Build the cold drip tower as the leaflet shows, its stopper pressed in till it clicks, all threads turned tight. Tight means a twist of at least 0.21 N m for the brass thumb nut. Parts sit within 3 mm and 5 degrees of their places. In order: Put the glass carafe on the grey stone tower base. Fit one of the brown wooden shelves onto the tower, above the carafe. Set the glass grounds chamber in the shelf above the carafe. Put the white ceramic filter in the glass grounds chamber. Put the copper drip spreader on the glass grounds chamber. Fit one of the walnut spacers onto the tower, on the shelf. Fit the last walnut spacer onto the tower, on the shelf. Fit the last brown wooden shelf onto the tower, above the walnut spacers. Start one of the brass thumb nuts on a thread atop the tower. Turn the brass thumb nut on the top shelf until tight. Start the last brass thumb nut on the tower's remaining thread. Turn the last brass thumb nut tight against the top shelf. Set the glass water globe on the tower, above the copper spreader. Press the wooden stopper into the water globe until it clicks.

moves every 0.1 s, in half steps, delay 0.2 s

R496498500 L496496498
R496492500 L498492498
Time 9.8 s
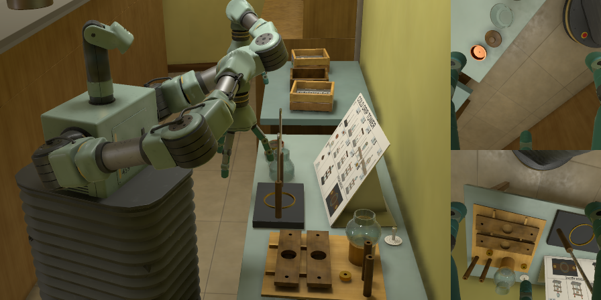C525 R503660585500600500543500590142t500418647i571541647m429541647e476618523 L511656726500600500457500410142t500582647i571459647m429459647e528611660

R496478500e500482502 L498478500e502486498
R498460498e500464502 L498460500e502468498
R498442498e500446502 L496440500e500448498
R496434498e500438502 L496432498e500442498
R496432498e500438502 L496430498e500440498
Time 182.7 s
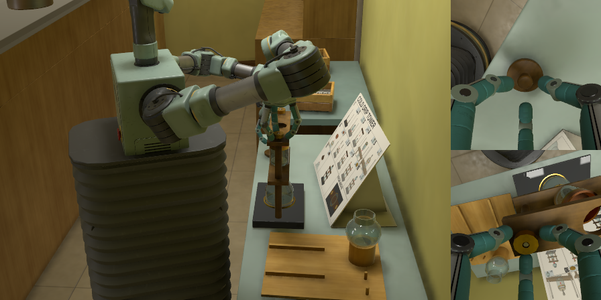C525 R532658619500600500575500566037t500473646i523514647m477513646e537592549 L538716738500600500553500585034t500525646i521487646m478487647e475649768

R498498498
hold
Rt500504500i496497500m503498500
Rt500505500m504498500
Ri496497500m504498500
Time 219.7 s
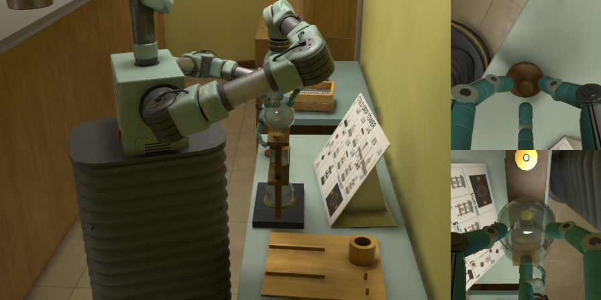C525 R535643642500600500421500561053t500466646i530518647m470517647e544594573 L538722738500600500553500585034t500525646i521487646m478487647e475652768

hold
Rt500496500 L498500498
Ri501500500
hold
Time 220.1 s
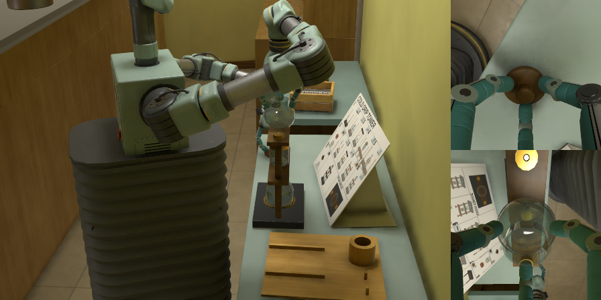C525 R535643642500600500421500561064t500461646i535521647m465520647e544594573 L538724738500600500553500585034t500525646i521487646m479487647e475654767

Rt500499500 Lt500496500i497502500m503502500
Lm504503500
Lt500495500
Lt500495500i497502500m504503500
Li497502500m504502500
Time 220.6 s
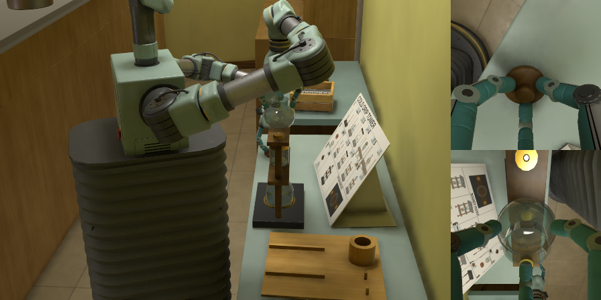C525 R535643642500600500421500561066t500459646i535520647m464520647e544594573 L538724738500600500553500585028t500522646i519489646m481489646e475654767

Lt500495500i497502500m504502500
Lt500495500i496502500m504502500
Lt500495500i496502500m502501500
Lt500497498i496502498m504503498
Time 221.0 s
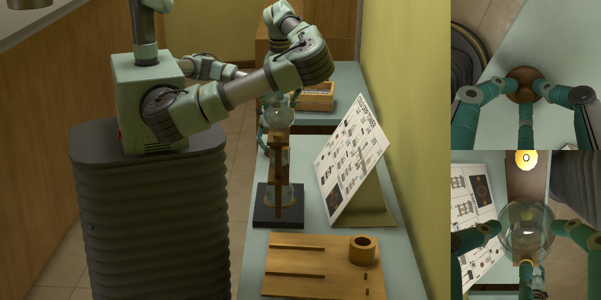C525 R535643642500600500421500561066t500459646i535520647m464520647e544594573 L538724738500600500553500585020t500517647i517490646m484491647e475654767

Lt500492495i489507493m512507493
Lt500486492i482511489m519511488
Lt500485492i481511488m520511488
R498494498 L498494498
R498482498 L498478498
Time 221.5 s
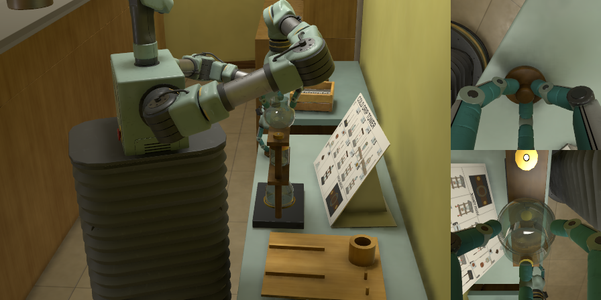C525 R535643642500600500421500561066t500459646i535520647m464520647e544594573 L538724738500600500553500585016t500515646i515491646m486492646e475654767

R498466498 L498456498
R498452496 L500420496m518511489
R496444490 L500392490
R498444468500502500500 L498366482
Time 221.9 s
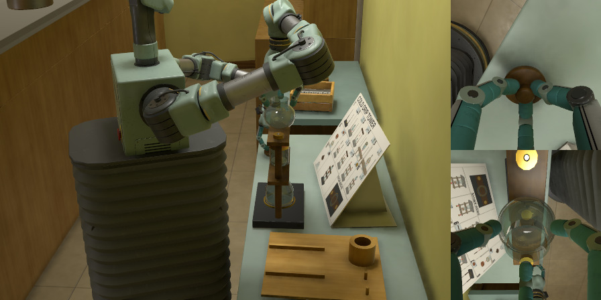C525 R535641642500600500421500561066t500459646i535520647m464520647e544593573 L538722738500600500553500585016t500515646i515492646m486492646e475653768

R499452440500504500500 L498354474
R501466406500508500500 L497346462
R502482380500510500500 L497346452
R500498364500510500500 L495350440
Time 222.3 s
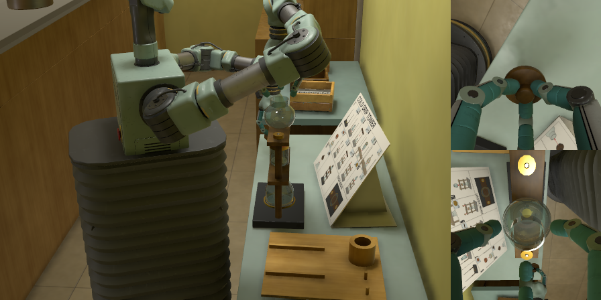C525 R535633639500600500421500562066t500459646i535520647m464520647e541588570 L538704736500600500553500585016t500515646i515492646m486492646e476644769

R500510358500510500500 L495354430
R500516356500510500500 L495360418
R500520358500512500500 L495366410
R500524358500512500500 L493374400
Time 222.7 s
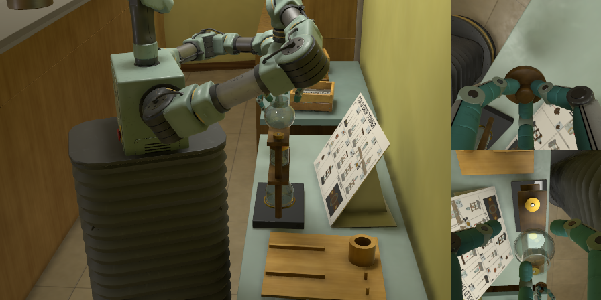C525 R536632620500600500425500566066t500459646i535520647m464520647e536589552 L538681728500600500553500585016t500515646i515492646m486492646e480632768

R500524358500512500500 L494380392500498500500
R500524362500510500500 L494388384
R498522370498510500500 L492396378
R498520392498508500500 L492404374
